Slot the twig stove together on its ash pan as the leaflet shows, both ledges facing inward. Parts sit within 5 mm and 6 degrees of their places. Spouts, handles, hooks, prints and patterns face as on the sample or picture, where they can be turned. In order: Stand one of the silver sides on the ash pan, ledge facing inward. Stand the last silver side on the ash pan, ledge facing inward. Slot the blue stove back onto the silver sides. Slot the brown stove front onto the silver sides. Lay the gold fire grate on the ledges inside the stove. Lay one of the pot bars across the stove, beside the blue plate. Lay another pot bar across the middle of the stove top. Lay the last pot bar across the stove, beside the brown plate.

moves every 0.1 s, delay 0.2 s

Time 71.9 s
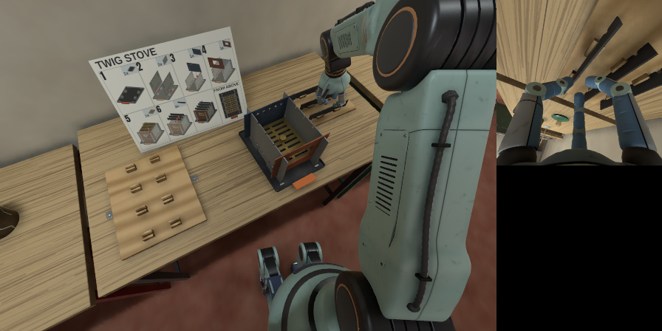C562 R581643395530594514455501589021t500482647i516509647m484509647e558539312

R500515500t500497502m497502502
R500508499t500493503i508504504m493504504
R500502500
R500500500t500499501i502500501
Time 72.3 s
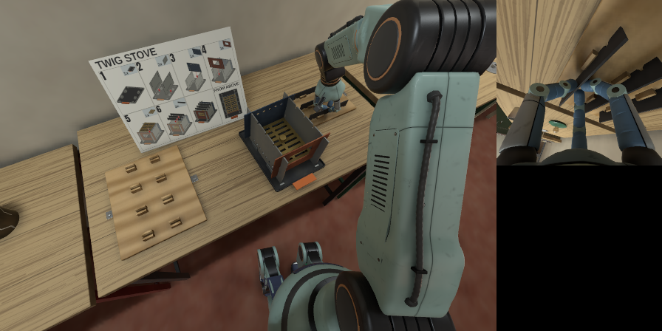C562 R581650395531594513455502589007t500487645i509506644m491505644e558543315

Rt500505500i496497500m504498500
hold
Rt500506500i494497500m504497500
Rt500505500i495497500m504497500
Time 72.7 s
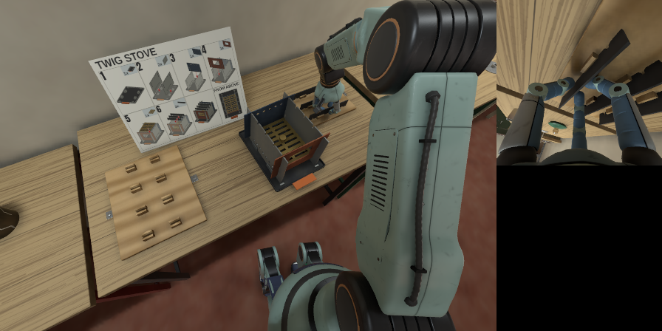C562 R581652395531594513455502589016t500484647i514508647m487508647e558543315

Rt500505500i495497500m504497500
Rt500500499i494496499m501500500
Rt500508496i491494494m508495495
Rt500520488i478486482m522486483
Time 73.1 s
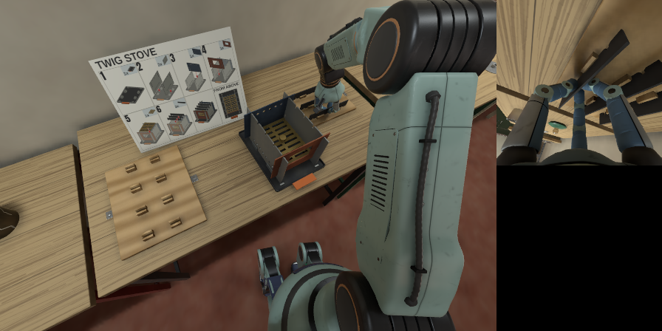C562 R581652395531594513455502589006t500489647i509506648m491506647e558543315

Rt500530479i468480467m532481469
Rt500531477i467479465m534480466
hold
R500497500
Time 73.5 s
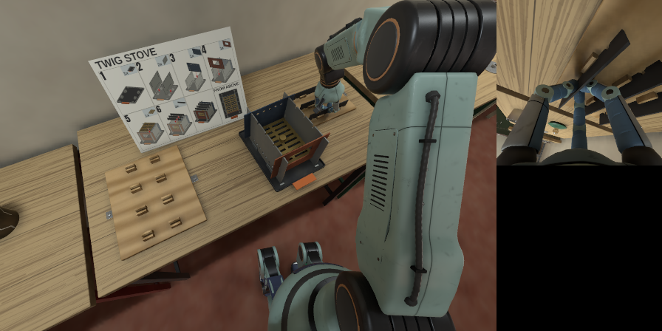C562 R581652395531594513455502589000t500491646i505504646m494504645e558543315

R500493501m532480467
R500489501
R499486500
R499487500
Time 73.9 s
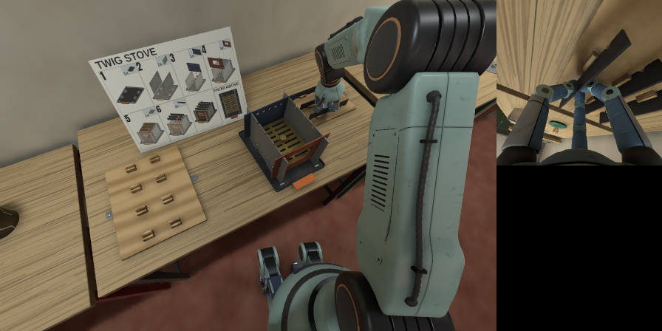C562 R581651395531594513455502589000t500492646i504504645m495504645e558542314

R500491500
R500496500
hold
hold
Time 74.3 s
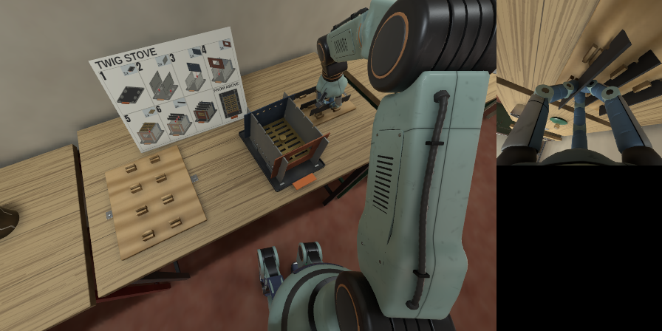C562 R580646395531594513455502589000t500492646i504504645m495504645e558540313

R500494500
R499487499
R497476498
R492466495
